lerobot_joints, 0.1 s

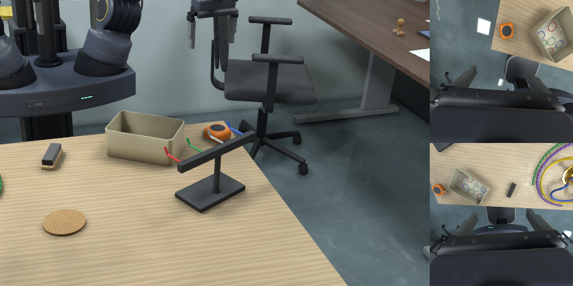R joints -29 27 8 72 -20 93 38, 443 -44 348, 0 0 -100, 0 -100 0, 110. L joints 10 6 -1 97 -20 75 -4, 392 352 252, 0 0 -100, 4 -100 0, 110. Torso joints 494. Camera 1750 -354 782, -77 42 -48, 45 89 5
{"right_j1.pos": -28.8, "right_j2.pos": 27.2, "right_j3.pos": 8.4, "right_j4.pos": 72.0, "right_j5.pos": -19.8, "right_j6.pos": 93.4, "right_j7.pos": 37.6, "right_grip.pos": 100, "left_j1.pos": 9.7, "left_j2.pos": 5.5, "left_j3.pos": -0.9, "left_j4.pos": 97.1, "left_j5.pos": -20.3, "left_j6.pos": 74.6, "left_j7.pos": -3.5, "left_grip.pos": 100, "t1.pos": 494.3}

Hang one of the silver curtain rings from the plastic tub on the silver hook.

{"right_j1.pos": -28.8, "right_j2.pos": 27.2, "right_j3.pos": 8.4, "right_j4.pos": 71.9, "right_j5.pos": -19.8, "right_j6.pos": 93.4, "right_j7.pos": 37.6, "right_grip.pos": 100, "left_j1.pos": 7.2, "left_j2.pos": 8.9, "left_j3.pos": 0.0, "left_j4.pos": 96.7, "left_j5.pos": -20.7, "left_j6.pos": 73.1, "left_j7.pos": 7.3, "left_grip.pos": 64, "t1.pos": 494.3}
